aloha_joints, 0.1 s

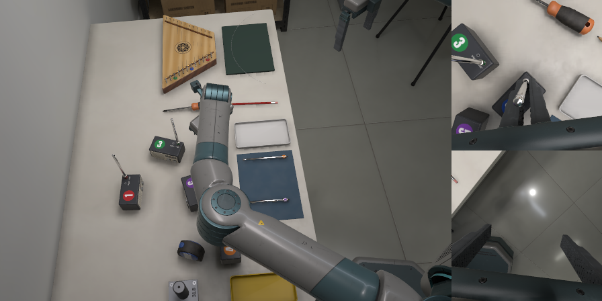R joints 98 39 -83 70 -88 103 -148, 721 -334 213, 0 0 -100, 0 -100 0, 128. L joints 95 25 -104 68 88 -71 -131, 808 198 70, 24 2 -97, 8 -100 0, 10. Torso joints 628. Camera 228 550 1126, 41 -30 -86, -64 -77 -4
[1.665, 0.433, -1.820, 1.184, 1.544, -1.244, -2.287, 0.08, 1.707, 0.672, -1.446, 1.226, -1.542, 1.803, -2.577, 1.00, 0.628]

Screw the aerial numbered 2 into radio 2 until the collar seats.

[1.660, 0.430, -1.818, 1.171, 1.553, -1.247, -2.304, 0.00, 1.707, 0.672, -1.446, 1.224, -1.542, 1.803, -2.578, 1.00, 0.628]
